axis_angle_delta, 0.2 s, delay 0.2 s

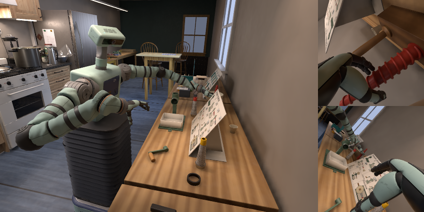R 395 -263 257, 19 43 -88, 46 75 47, 81, tips 13 -10 103, 18 89 104, 3 90 105. L 749 464 158, 94 26 -23, -27 96 0, 48, tips 13 -9 104, 20 -70 105, 5 -70 105. Base. Camera 670 -937 598, -24 90 -37, 96 27 2

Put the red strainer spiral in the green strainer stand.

right position: 0.0 0.0 0.0; thumb: 0.0 0.0 0.0; index: 0.0 0.0 0.0; middle: 0.0 0.0 0.0
left position: 0.1 0.1 -0.1; rotation: 0.09 -0.08 0.99 0.4; gripper: 4.3; thumb: 0.0 -0.5 0.0; index: 0.0 0.3 0.0; middle: 0.0 0.4 0.0
base: 0.0 0.0 0.0
